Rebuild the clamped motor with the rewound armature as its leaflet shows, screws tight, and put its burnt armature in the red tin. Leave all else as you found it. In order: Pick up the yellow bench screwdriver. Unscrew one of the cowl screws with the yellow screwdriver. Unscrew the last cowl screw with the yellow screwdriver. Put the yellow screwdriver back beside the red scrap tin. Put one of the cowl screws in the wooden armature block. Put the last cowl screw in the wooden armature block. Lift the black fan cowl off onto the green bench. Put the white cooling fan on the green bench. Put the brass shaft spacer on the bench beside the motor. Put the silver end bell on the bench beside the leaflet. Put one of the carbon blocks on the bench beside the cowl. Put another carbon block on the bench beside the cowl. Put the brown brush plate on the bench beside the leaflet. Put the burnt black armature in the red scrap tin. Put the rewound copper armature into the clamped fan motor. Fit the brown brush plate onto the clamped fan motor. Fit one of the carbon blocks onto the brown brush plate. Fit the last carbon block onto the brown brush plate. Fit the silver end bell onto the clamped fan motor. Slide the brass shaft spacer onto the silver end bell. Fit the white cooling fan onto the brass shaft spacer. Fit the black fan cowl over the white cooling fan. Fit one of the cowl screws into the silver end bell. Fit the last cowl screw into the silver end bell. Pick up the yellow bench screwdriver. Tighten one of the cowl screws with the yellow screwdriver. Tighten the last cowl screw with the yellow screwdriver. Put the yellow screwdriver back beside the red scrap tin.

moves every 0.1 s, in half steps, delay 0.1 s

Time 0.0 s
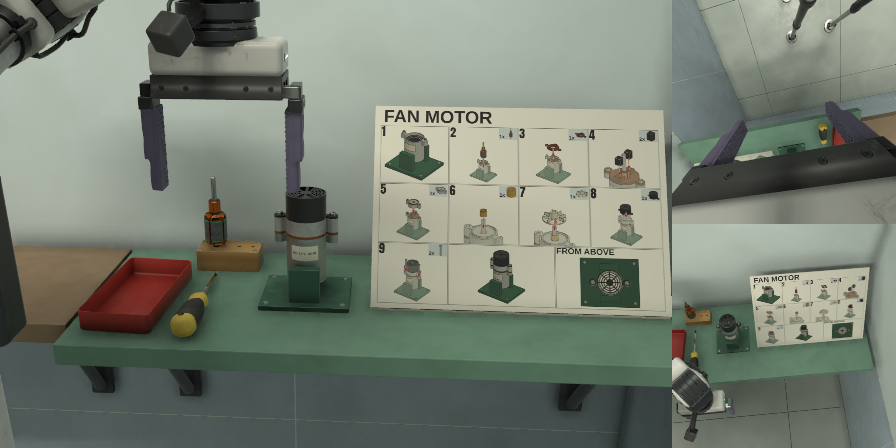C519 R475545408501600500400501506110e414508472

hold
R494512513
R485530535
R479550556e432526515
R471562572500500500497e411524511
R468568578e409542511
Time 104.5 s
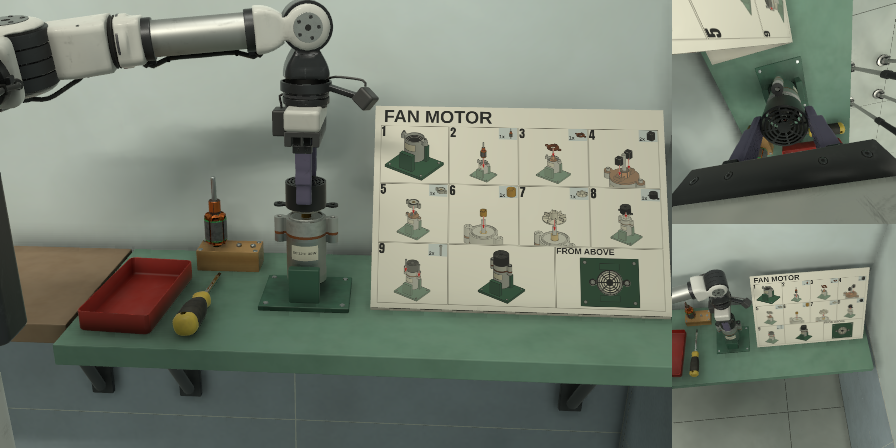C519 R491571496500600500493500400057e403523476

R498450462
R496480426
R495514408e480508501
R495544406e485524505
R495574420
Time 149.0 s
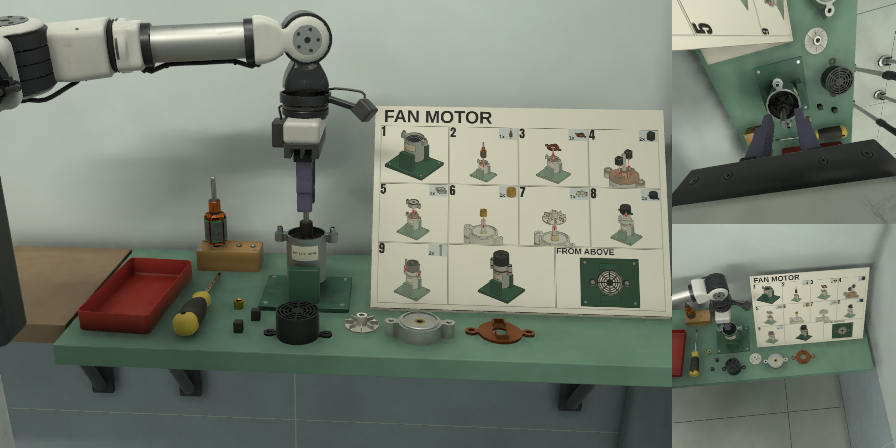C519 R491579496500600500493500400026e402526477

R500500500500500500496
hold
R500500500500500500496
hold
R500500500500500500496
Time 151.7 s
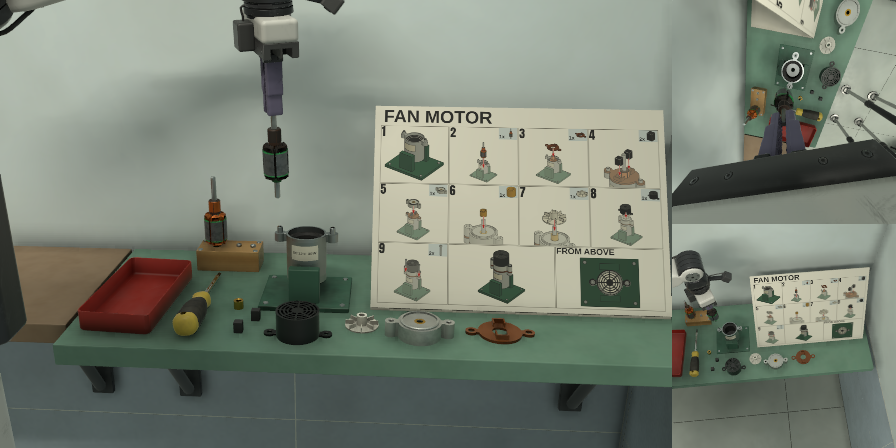C519 R474546497502599514550511414007e382504469

R394508499518398477500e387512466
R398516499518404473500e391534467
R399526500516414473500e394528457
R404538498509448482500
R412552494503482493500
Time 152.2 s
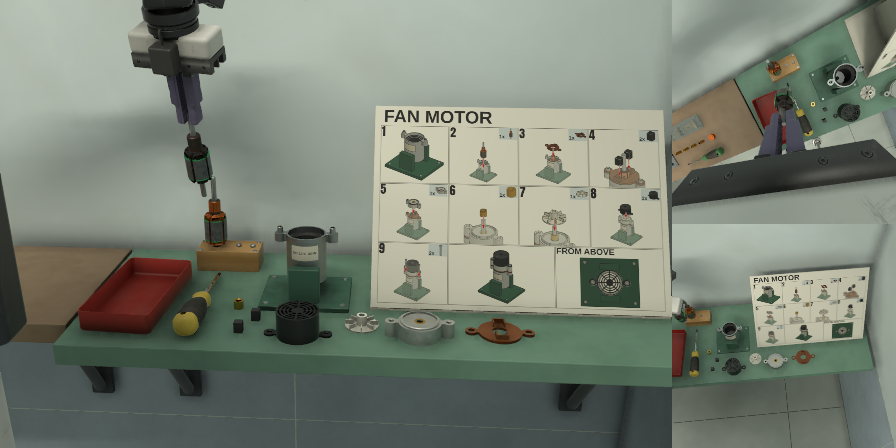C519 R446550497505594533599501483007e353510458

R428572496
R447584497
R469574497
R488556498
R496530499
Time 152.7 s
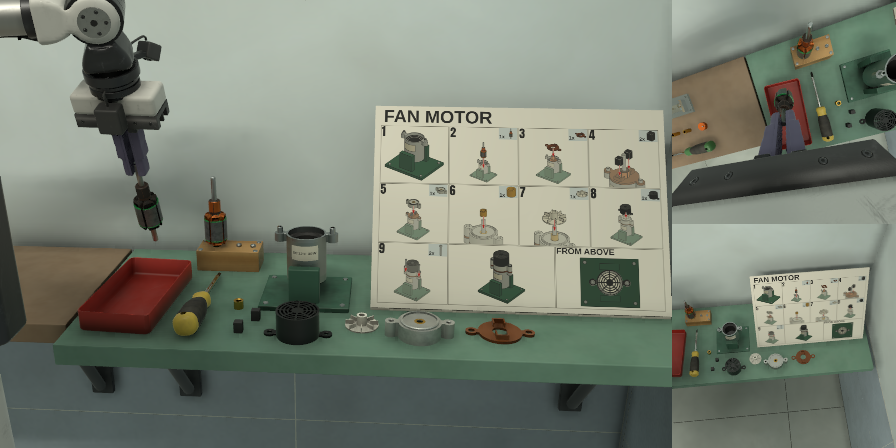C519 R431570496505594534599500486007e341520452

hold
hold
hold
hold
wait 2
R498516502
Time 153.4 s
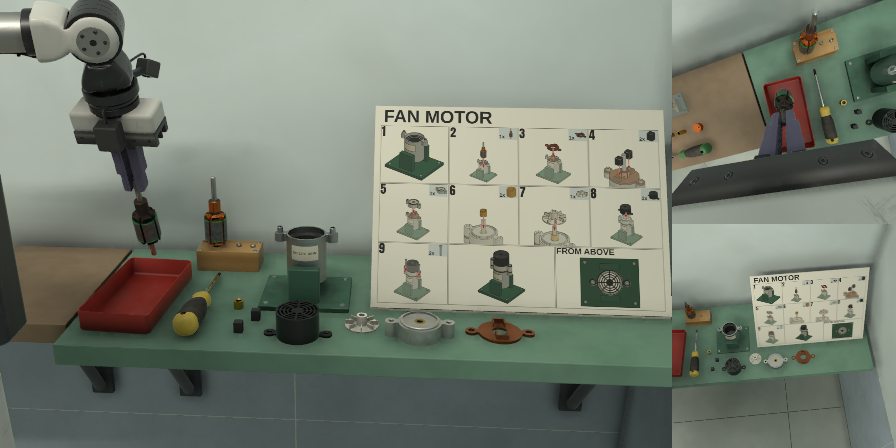C519 R431572496505594534599500486007e341521452

R494534503500498500500
R494542503
R498538500
R502530498502500500500
R500520498
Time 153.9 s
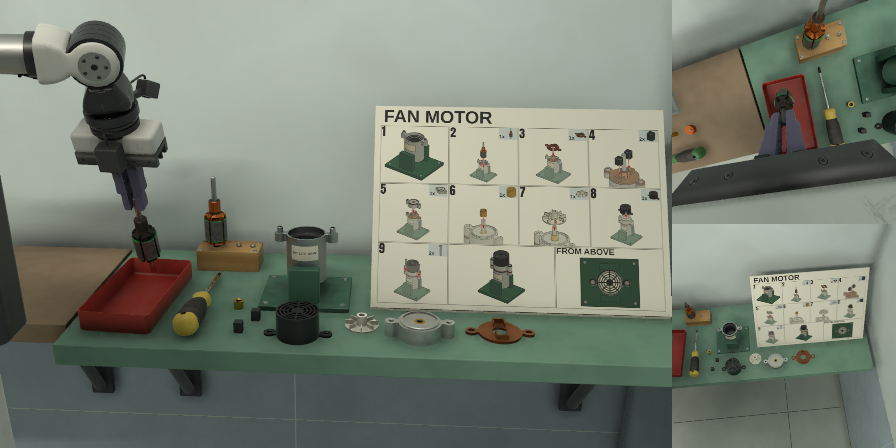C519 R430581497504594534599500487007e340525453

R500508500
hold
R500498500
hold
R500498498
R498502490498500500500
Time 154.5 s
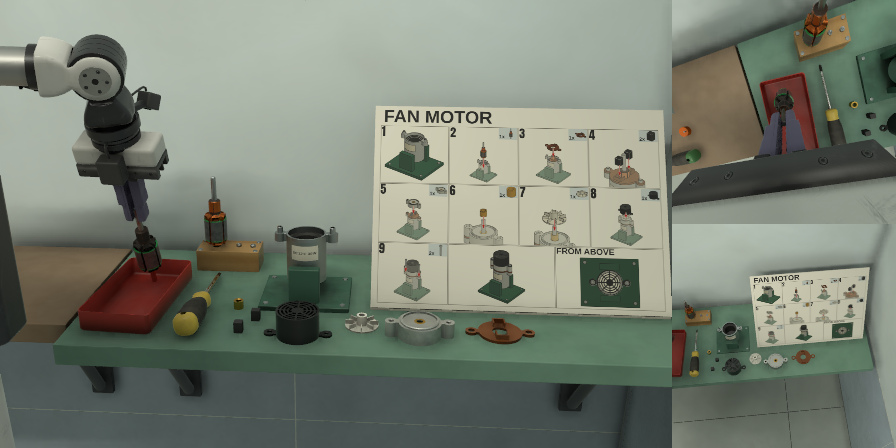C519 R430583497504594534599500487007e340526453

R496508478496500501500
R497516468490500502500
R496522462482500503500
R495528458478500504508
R494536454476500502500
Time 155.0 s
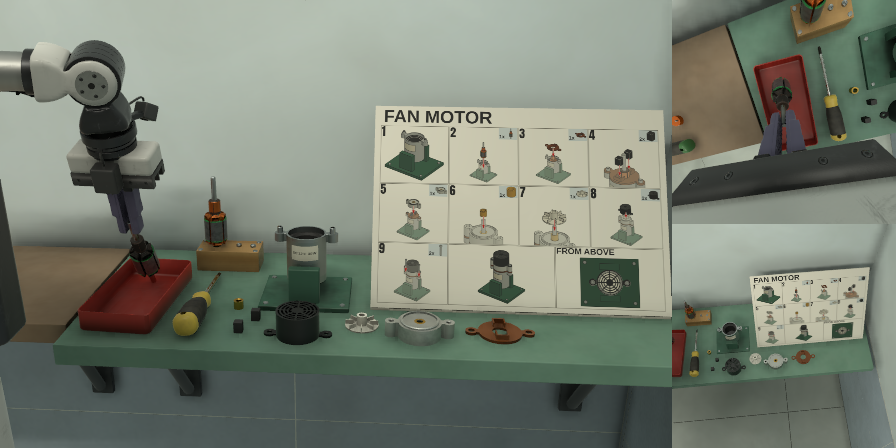C519 R429587488503597524599501487006e340527452

R494546454474500502508
R495552456474500502508
R496552462476500504500e503536508
R497552468480500503500
R496548476486500502500
